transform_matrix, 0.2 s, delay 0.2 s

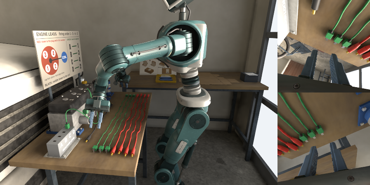R 429 -336 105, 1 -59 -80, 98 -16 13, 27. L 430 318 104, 2 58 -81, -98 -16 -14, 27. Base. Camera 117 1041 512, 13 -94 -31, -99 -13 -2
right matrix: 0.210 0.978 0.012 0.429 0.787 -0.162 -0.595 -0.336 -0.579 0.135 -0.804 0.105; gripper: 0.027
left matrix: 0.209 -0.978 0.017 0.430 -0.795 -0.160 0.584 0.318 -0.569 -0.136 -0.811 0.104; gripper: 0.027
base: 0.000 0.000 0.000

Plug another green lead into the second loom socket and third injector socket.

right matrix: 0.030 1.000 0.002 0.429 0.720 -0.020 -0.694 -0.356 -0.693 0.022 -0.720 0.054
left matrix: 0.030 -1.000 0.001 0.430 -0.724 -0.021 0.690 0.321 -0.689 -0.021 -0.724 0.055
